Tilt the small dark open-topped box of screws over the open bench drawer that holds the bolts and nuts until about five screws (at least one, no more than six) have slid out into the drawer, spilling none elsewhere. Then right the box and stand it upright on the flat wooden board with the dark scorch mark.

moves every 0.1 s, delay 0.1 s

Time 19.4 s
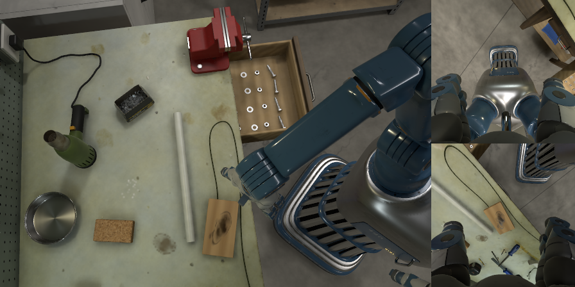C575 R516700274500600500579500438115t500428616i515570617m485570617e577615312 L600681217500600500421500562115t500572616i515429617m485429617e675610225

hold
R496501503500506500500t500504500i500496500m500496500
R489503506500515500500t500506503i500495502m500495502
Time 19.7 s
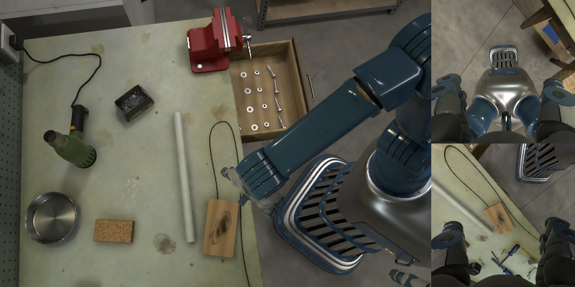C575 R516700274500600500578500437115t500428616i515570617m485570617e577615312 L600681217500600500421500562115t500572616i515429617m485429617e675610225

R481506510501524499500t500501500i500498500m500498500
R475508513501531499500t500503501i500498501m500498501
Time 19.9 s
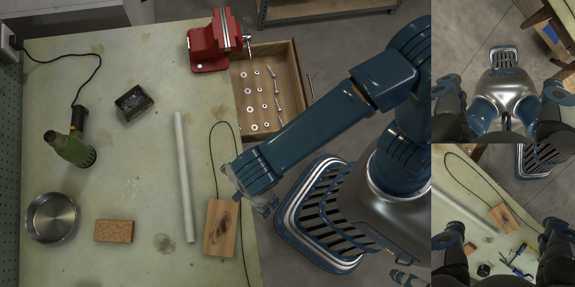C575 R513701276500600500568500427113t500432617i515567618m485567618e575615311 L600681217500600500421500562115t500572616i515429617m485429617e675610225

R472508515501535498500t500510503i500492502m500492502
R472508516501536498500t500500499i500499499m500499499
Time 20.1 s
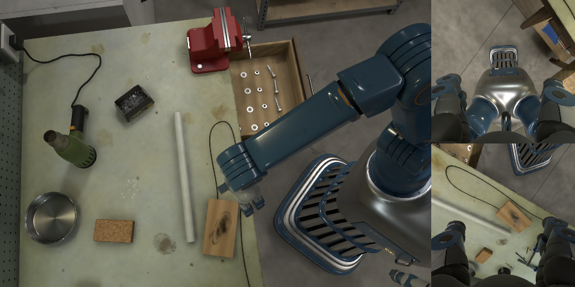C575 R507703279502600501547500412112t500432617i515567618m485567618e572617308 L599681217500600500421500562115t500572616i515429617m485429617e675610225

R473509517501535497500t500503501i500497501m500497501
R473510518500535496500t500509502i500492502m500492502
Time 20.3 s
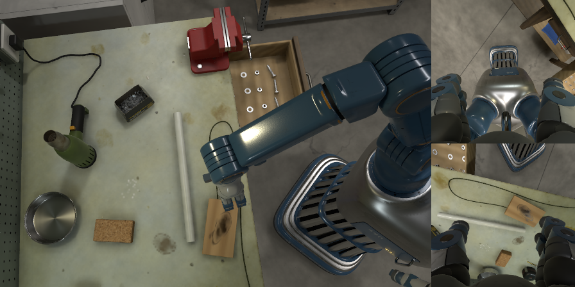C575 R501705283504600501521500402104t500436618i515563619m485563619e567619305 L599681217500600500421500562115t500572616i515429617m485429617e675610225

R473510519500535496500t500499499i500501499m500501499
R474510520499535495500t500504501i500496501m500496501
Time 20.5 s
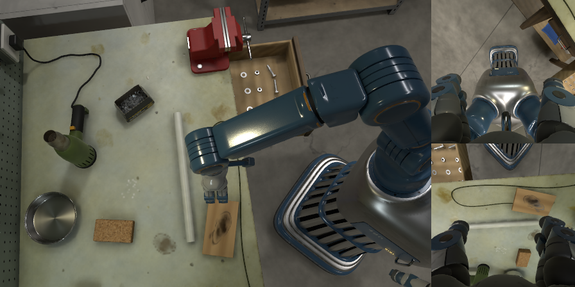C575 R495707287508600499494500400100t500439619i515561620m485561620e562622303 L600681217500600500421500562115t500572616i515429617m485429617e675610225

R474511521498535495500t500508501i500494501m500494501
R474511522498535494500t500496499i500503499m500503499
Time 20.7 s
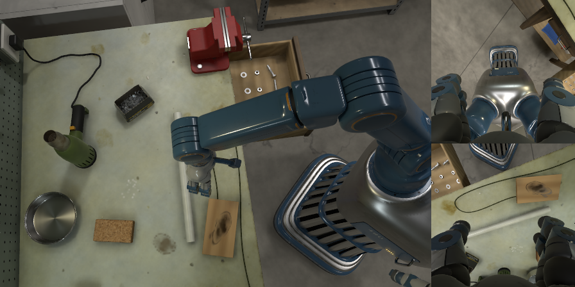C575 R489709291511599495467499406099t500439619i515561620m485561620e556626301 L599681217500600500421500562115t500572616i515429617m485429617e675610225

R474511524496534494500t500493497i500506498m500506498
R474512525495534495500t500490496i500508497m500508497
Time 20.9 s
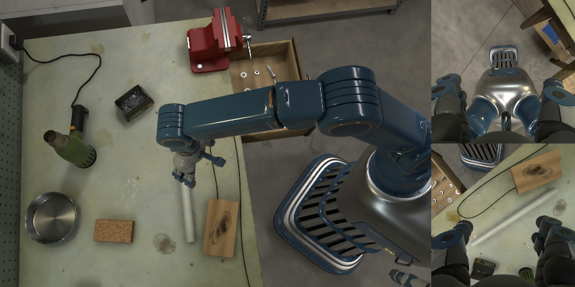C575 R483712296514598490442500418096t500441619i515559620m485559620e550632300 L600681217500600500421500562115t500572616i515429617m485429617e675610225

R475513526494534495500
R476513526492534495500
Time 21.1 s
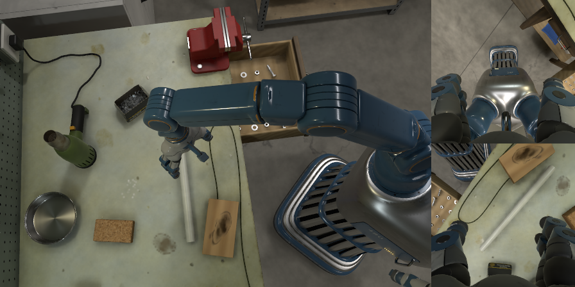C575 R477715302515597482423500436107t500434617i515564618m485564618e544638302 L599681217500600500421500562115t500572616i515429617m485429617e675610225

R476513528491534496500
R476514529490534497500
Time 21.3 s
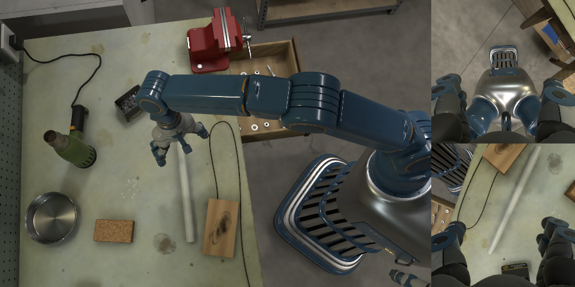C575 R472717308512595472409500459110t500433616i515566618m485566618e539645305 L599681217500600500421500562115t500572616i515429617m485429617e675610225

R477514530488534498500
R477515531487533499500
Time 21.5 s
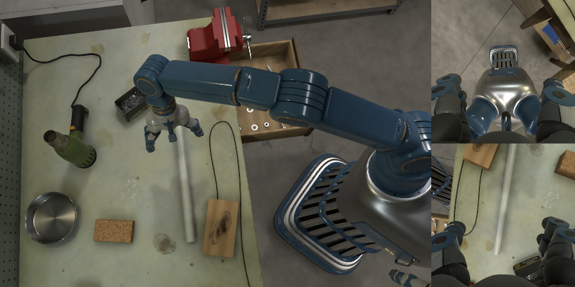C575 R466721315506592462401500484111t500432616i515566617m485566617e536652311 L599681217500600500421500562115t500572616i515429617m485429617e675610225

R478515533487533501500
R478516534486533503500
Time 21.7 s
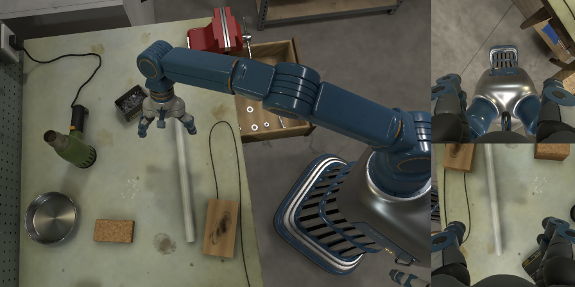C575 R461724322495588453401500510111t500432616i515566617m485566617e534658317 L599681217500600500421500562115t500572616i515429617m485429617e675610225

R479516535486532505500
R479517537486532507500
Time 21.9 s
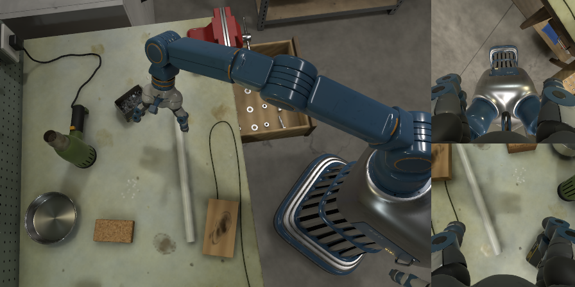C575 R456729332476581446409500540111t500432616i515566617m485566617e534664326 L599681217500600500421500562115t500572616i515429617m485429617e675610225

R480518537486532510500
R480518538487531512500
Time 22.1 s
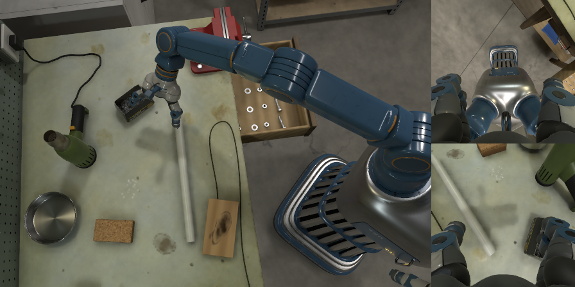C575 R452732338462575445418500557111t500432616i515566617m485566617e535665329 L599681217500600500421500562115t500572616i515429617m485429617e675610225

R482517537489529512500
R485516534491526512500e503509514
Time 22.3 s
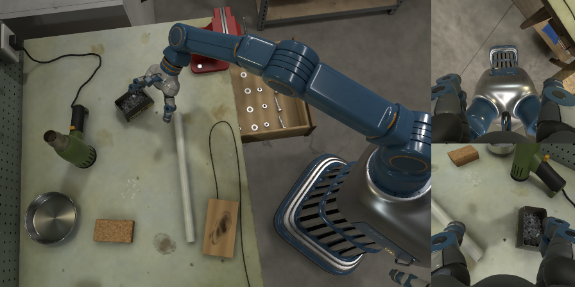C575 R448736347444565449433500574111t500432616i515566617m485566617e536667334 L600681217500600500421500562115t500572616i515429617m485429617e675610225

R488514528493521511500
R491511521495515509500
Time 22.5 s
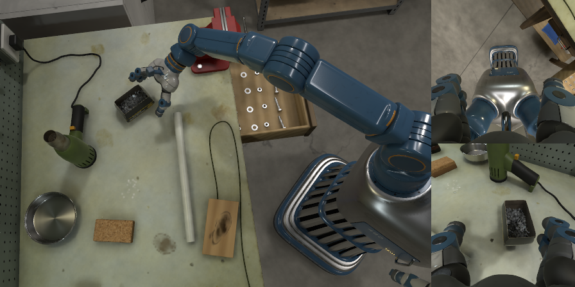C575 R445739355429556457448500586111t500432616i515566617m485566617e537669338 L599681217500600500421500562115t500572616i515429617m485429617e675610225

R495507512497509505500
R498502505500504502500
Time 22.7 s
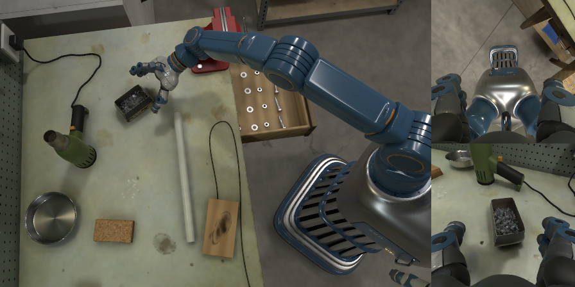C575 R443741359422551463457501590111t500432616i515566617m485566617e538672340 L599681217500600500421500562115t500572616i515429617m485429617e675610225

hold
hold
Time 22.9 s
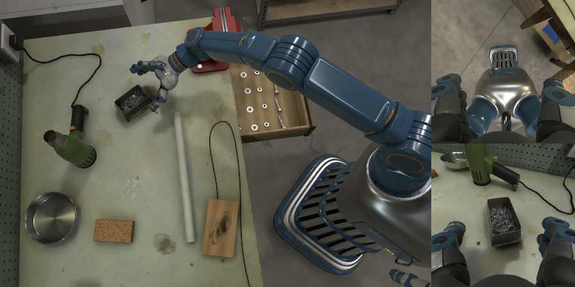C575 R443741360421550464459500591111t500432616i515566617m485566617e538672340 L599681217500600500421500562115t500572616i515429617m485429617e675610225

R499502498t500501500i500499500m500499500
R492511496500499500500t500506500i500495500m500495500
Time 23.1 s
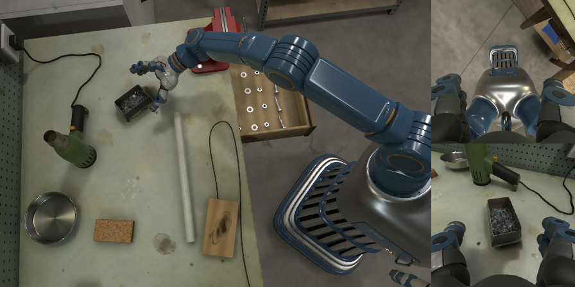C575 R443741359421550464459500591111t500432616i515566617m485566617e538672340 L599681217500600500421500562115t500572616i515429617m485429617e675610225

R483520493500497500500i500495500m500495500
R479524492500497500500t500505500i500495500m500495500
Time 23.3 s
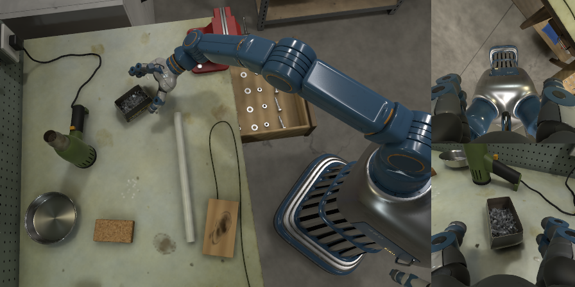C575 R440745358422550463457500590106t500435616i515564617m485564617e537675340 L600681217500600500421500562115t500572616i515429617m485429617e675610225

R479522491t500505500i500495500m500495500
R483516492t500505500i500495500m500495500
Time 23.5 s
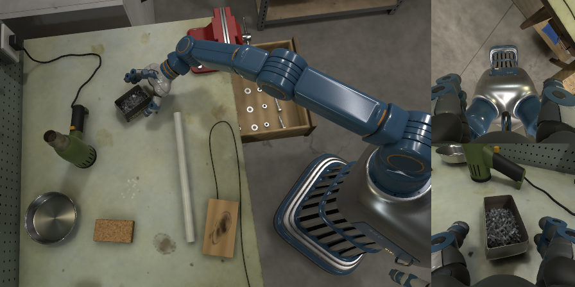C575 R435750356423550461455500590100t500438616i515561617m485561617e535685340 L599681217500600500421500562115t500572616i515429617m485429617e675610225

R489510494t500505500i500495500m500495500
R494504498t500505500i500495500m500495500
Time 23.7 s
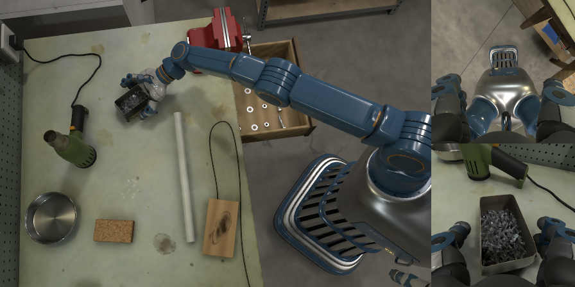C575 R432753355423550462455500590095t500441616i515558617m485558617e535693339 L599681217500600500421500562115t500572616i515429617m485429617e675610225

R498501500t500505500i500495500m500495500
Rt500505500i500495500m500501500
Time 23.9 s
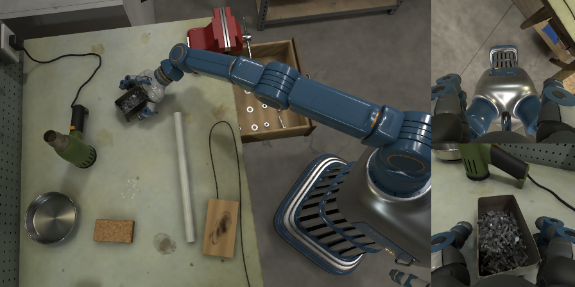C575 R431754354422550462456500590090t500443616i515556617m485556617e535697338 L599681217500600500421500562115t500572616i515429617m485429617e675610225

Rt500505500i500495500m500502500
Rt500505500i500495500
